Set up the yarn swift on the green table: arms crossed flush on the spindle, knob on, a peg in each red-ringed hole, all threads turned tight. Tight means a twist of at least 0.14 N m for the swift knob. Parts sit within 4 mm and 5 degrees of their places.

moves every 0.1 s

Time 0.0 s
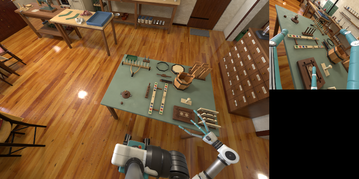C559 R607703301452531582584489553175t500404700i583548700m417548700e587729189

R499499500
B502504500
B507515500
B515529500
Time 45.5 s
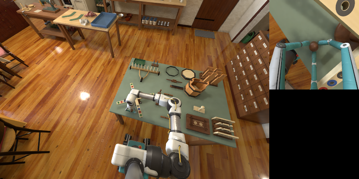C559 R488770344500600500594500534027t500480697i517510697m483510697e571677321

Rt500501502i500500502m500500502
Rt500500501i499500501m501500501
Rt500509498i487493497m513493497
Rt500501500i499500500m501500500
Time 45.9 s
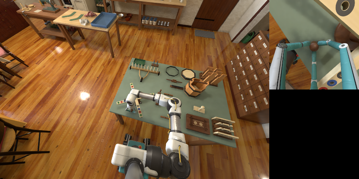C559 R488770344500600500594500534026t500480698i517510698m483510698e571677321

Ri501500501m499500501
Rt500505499i493496498m507496498
Rt500513496i484491494m516490494
R499497499t500516494i480488492m520488492
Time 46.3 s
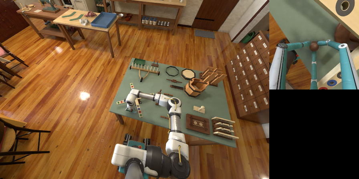C559 R488770344500600500594500534025t500481698i516509698m484509698e571677321

R499491499t500515495i481489493m519489493
R499481499500499500500
R499470499500498500500t500513496
R499465499502494500500
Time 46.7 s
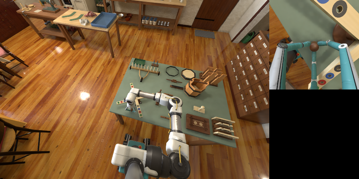C559 R488764343500600500593500536024t500482698i516510698m484509698e572674321

R500468499504488501500
R500474498507483502500
R500479497509481503500
R500481497511481504500
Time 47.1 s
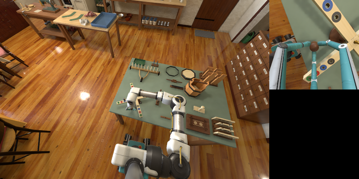C559 R488755344496600508585499552024t500482698i516510698m484509698e576668321

R500482498512481504500
R501483499513481503500
R502483500513481502500i482488493m520490493
R502483501512480500500
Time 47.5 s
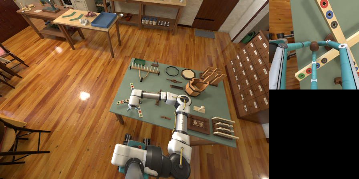C559 R488750345490597520573494568024t500482698i516510698m484509698e582664320

R502483502511480499500
R502483505510480497500
R503483507508479496500e509481497
R503483510506479494500
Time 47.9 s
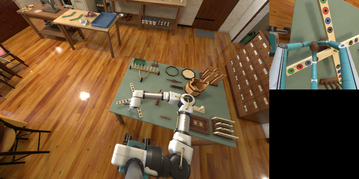C559 R489744347486595529552482583024t500482698i516509698m485510698e586658319

R504485512504478493500
R505488515504479492500
R506490516504479492500
R506492517503479492500
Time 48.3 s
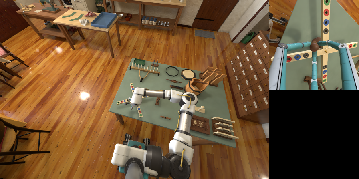C559 R491740353487594531528474592024t500482698i516509698m485510698e586653319

R506494517501479492500
R505496517498479492500
R505496518496479491500
R504497518494480491500i480489493m518489493
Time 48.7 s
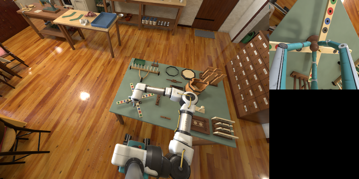C559 R494739358489596525501475597024t500482698i516509698m485510698e586650319

R504498518492480491500
R504499518491481492500
R504500518490481492500
R505500518490480493500
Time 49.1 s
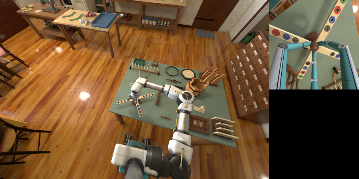C559 R496739364494599513477487596024t500482698i516509698m484509698e581650321

R505501517490480493500
R505501517492480495500
R505502517494482496500
R505504516496485497500
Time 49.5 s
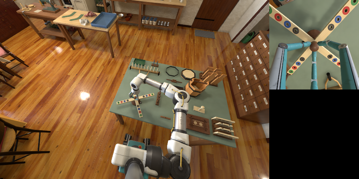C559 R498740369498600502456498590024t500482698i516509698m484509698e575652323

R504508514
R503510511499495498500
R501509506
R500506502
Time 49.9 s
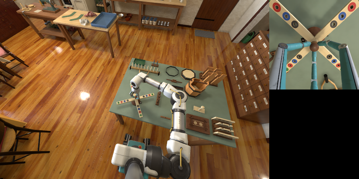C559 R500743373500600500450500587024t500482698i516509698m484509698e572655323

hold
hold
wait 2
R499501500
R499503499
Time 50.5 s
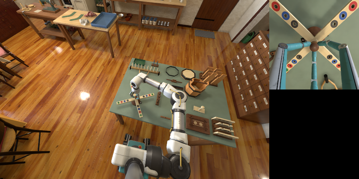C559 R500744373500600500450500587024t500482698i516509698m484509698e572655323

R499505499500500501500
R499505499t500512497m520490493
R499505499
R499504499
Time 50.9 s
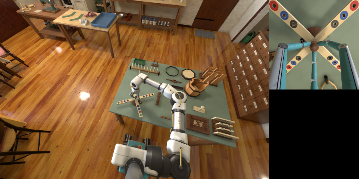C559 R500746373499600500450499587024t500481698i516509698m484509698e573656323

R499504499
R499504499
R499505499
R499499500
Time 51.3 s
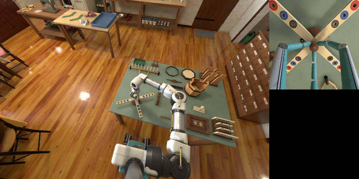C559 R500747373499600501450499587024t500481698i516509698m484509698e573657324

hold
hold
hold
hold
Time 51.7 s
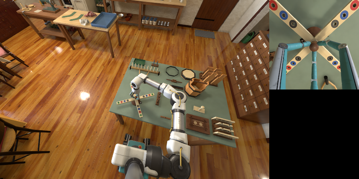C559 R500746373499600500450499587024t500481698i516509698m485509698e572657323

hold
R499495499
R499491498
hold
hold
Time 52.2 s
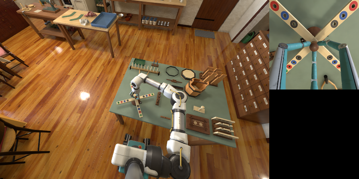C559 R500745373499600500450499587024t500481698i516509698m485509698e573656323

R499498499t500513496m518489492
hold
hold
R498499500
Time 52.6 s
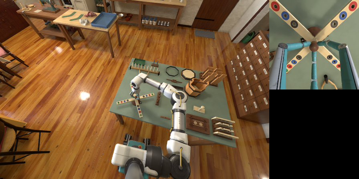C559 R500744373499600500450499587024t500481698i516509698m484509698e573656323

R498501500500500499500
R497503500
R498504499
R499504499
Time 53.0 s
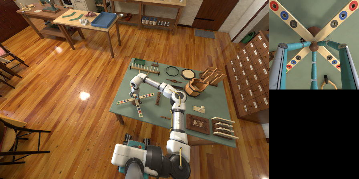C559 R499745373500600500450500587024t500481698i516509698m484509698e572656323

R499504499
R499504499
R499504499
R499504499
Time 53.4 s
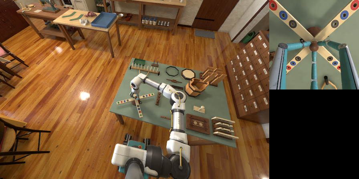C559 R499747373500600500450500587024t500481698i516509698m484509698e572657323

R499503499m519491493
R499502499
hold
hold
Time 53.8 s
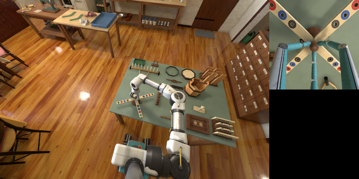C559 R499748373500600500450500587024t500481698i516509699m485509698e572658323

R499500499500506500500
R499500499500514500500
R499500500500531500500
R499500500500547500500
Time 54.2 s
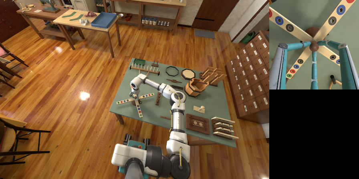C559 R499748373500600500470500595024t500481698i516508699m485509698e572658324

R498500500500559500500
R498500500500564500500i480490492m517489493
R498500500500566500500
R498500500500566500500
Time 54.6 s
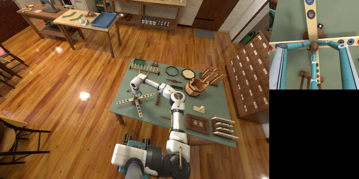C559 R499748373500600500542500591024t500481698i516509698m484509698e571658324

R499499500500566500500
R499499500500566500500
R499500500501566500500e502497499
R499500500501566500500
